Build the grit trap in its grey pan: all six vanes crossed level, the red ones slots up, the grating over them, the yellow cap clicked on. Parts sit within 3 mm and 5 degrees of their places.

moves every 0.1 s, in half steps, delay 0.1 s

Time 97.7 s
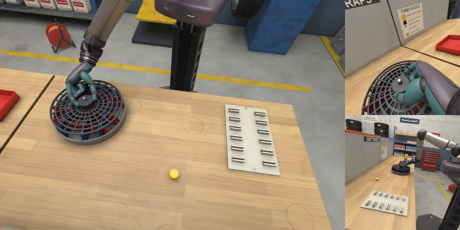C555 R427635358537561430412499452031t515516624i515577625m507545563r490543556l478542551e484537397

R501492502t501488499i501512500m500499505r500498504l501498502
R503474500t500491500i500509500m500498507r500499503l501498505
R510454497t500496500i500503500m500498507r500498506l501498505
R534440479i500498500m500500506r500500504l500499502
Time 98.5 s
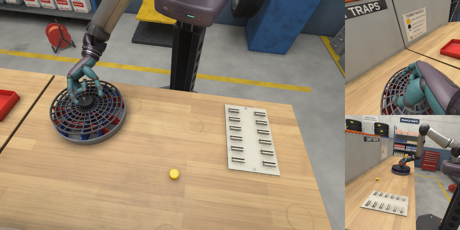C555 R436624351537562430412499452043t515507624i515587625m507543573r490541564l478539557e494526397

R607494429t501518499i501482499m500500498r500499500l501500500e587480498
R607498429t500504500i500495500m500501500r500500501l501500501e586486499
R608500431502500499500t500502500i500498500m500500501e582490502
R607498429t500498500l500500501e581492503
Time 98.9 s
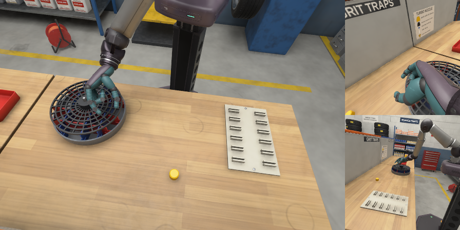C555 R455622338537563431412499452025t515519624i515574625m507543573r490540565l479539559e510521397

R607498429503500500500e581496506
R605500430t500501500e579502507
R605502430e578512505
R604510431e576522504
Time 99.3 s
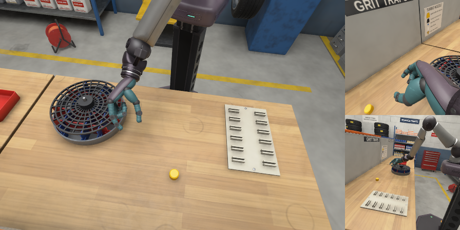C555 R475622325537563432412500452028t515517624i515576625m507543574r490540566l479539560e525520398

R604520431
R599538435501500502500
R591556441
R574578452e560588486
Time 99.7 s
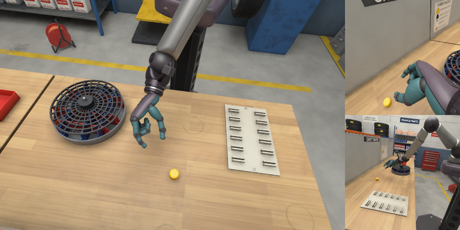C555 R493626312537564432412500452027t515517624i515576625m507543574r490540566l479539560e538526398

R557590466502500499500e549600485
R534586481e533590487
R517572492e517574489
R504542499e508544494
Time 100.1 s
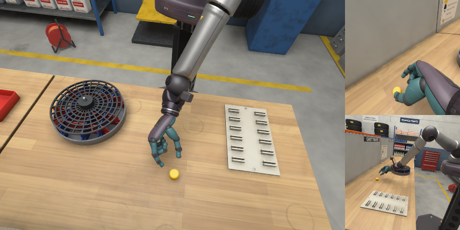C555 R505641305537565433412501452027t515517624i515576625m507543574r490540566l479539560e546542395

Re503520498
hold
hold
R506514488498502501500
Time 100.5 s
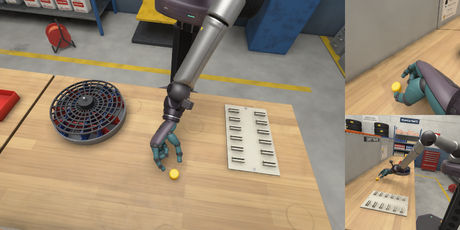C555 R506647304537565433412501452027t515517624i515576625m507543574r490540566l479539560e547547395

R512530476t500505500i500495500
R515540470
R513538477i500495500
R506524488t500504500i500495500
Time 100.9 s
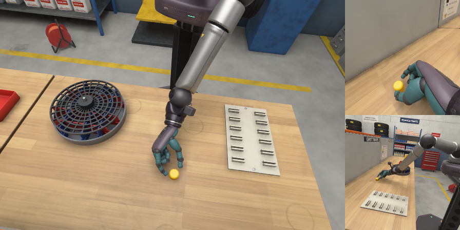C555 R507651301536564432412500453022t515521624i515573625m507543574r490540566l479539560e548553394

Ri500495500
R500500500t500504500i500495500
Rt500504500i500494500
Rt500507499i501492498
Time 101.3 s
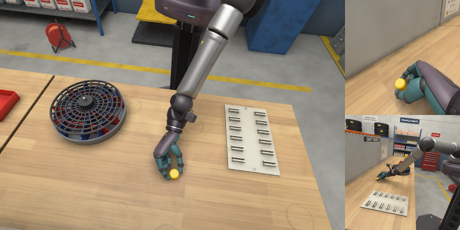C555 R508654299536564432412500453017t515524624i515568626m507543574r490540566l479539560e548557394

Rt501521493i503478492m500500497r500500497l500500498
Rt503535486i506467485l501500497
R498494504t504538483i507465482m500500497r500500497
R498474504t504539483i507463482m500500497r500500497l501501497
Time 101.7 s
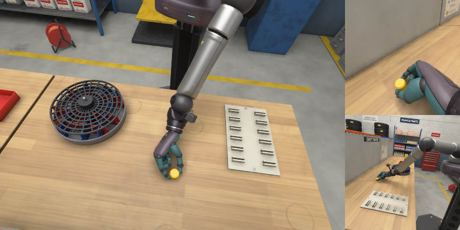C555 R508654299536564432412500453013t515526624i515565625m507543572r490540564l479539558e548557394

R498448504i507463481m500500497r500500497
R495414504m500500497r500500497l500500498
R492390509t504539482m500500497r500500497l500500498e493402513
R480376516e482388519
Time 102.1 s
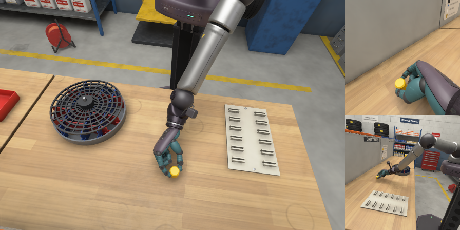C555 R508647299536564432412500453012t515527624i516565625m507543569r490540561l479540555e548549394

R467378526m500500497r500501497l500501498e473386524
R444396542
R425420556
R409452569t505538483m500501498r499501499l500501499
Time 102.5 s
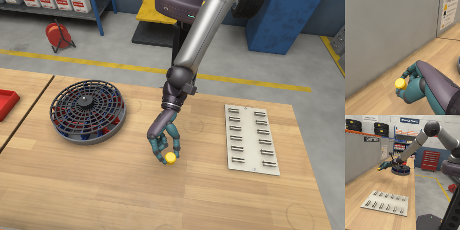C555 R503626303536564432412500453012t515527624i516565625m507543565r490541557l479540552e544529398

R401478575e428456503
R396492579e426474497
R395498580m500501499r500502499l500501499e425482495
R393498581e421486496
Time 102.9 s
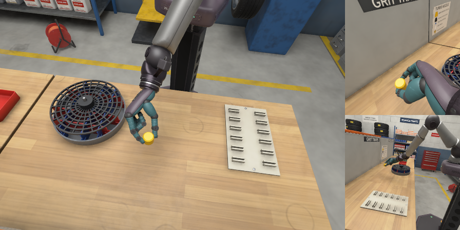C555 R485620315536564432412500453013t515527624i516565625m507544563r490542557l478541551e531519399

R393498581e422492498
R393498581e420496499
R393498581e419500500
R392498579e418500503
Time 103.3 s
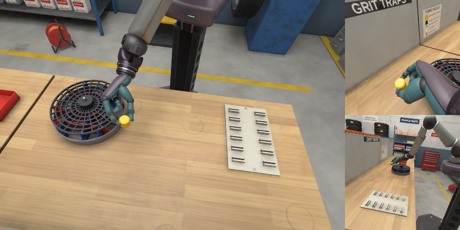C555 R466620329536564432412500453013t515527624i516565625m507545562r490543556l478542551e517517399

R392498579t506539482e417506504
R392500579e417510507
R395500580e418514508
R396502578e418520508
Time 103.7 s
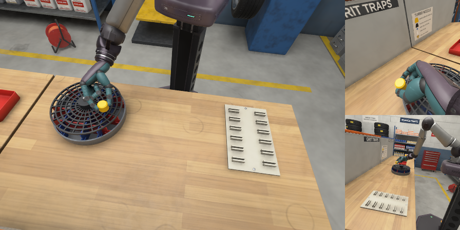C555 R447620343536564432412500453013t516527624i516565625m507545562r490543556l478542551e502518400

R404506572e421526509
R425516556
R450522539
R476516521
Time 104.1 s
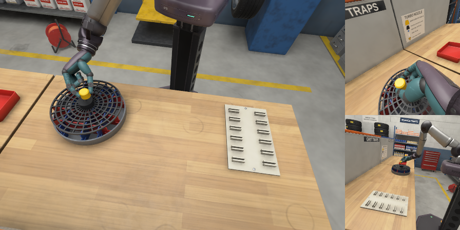C555 R430621356536564432412500453013t516527624i516565625m507545562r490543556l478542551e488521401

R492508509
hold
hold
hold
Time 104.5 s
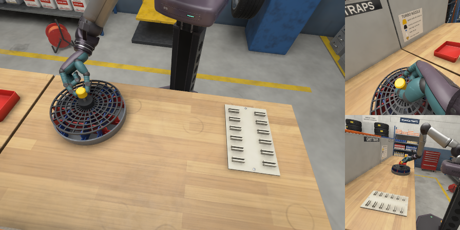C555 R427624358536564432412500453013t516527624i516565625m507545562r490543556l478542551e485524401

hold
R501508502
R500520500501500502500
R498526501
R500524503
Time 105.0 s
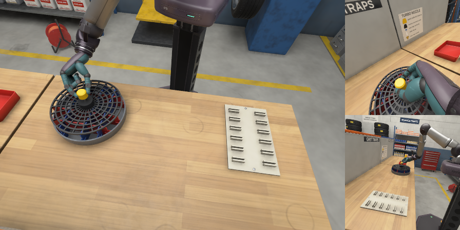C555 R427625358536565433412500453013t516527624i516565625m507545562r490543556l478542551e485525401

R500520503
R500518503
hold
hold
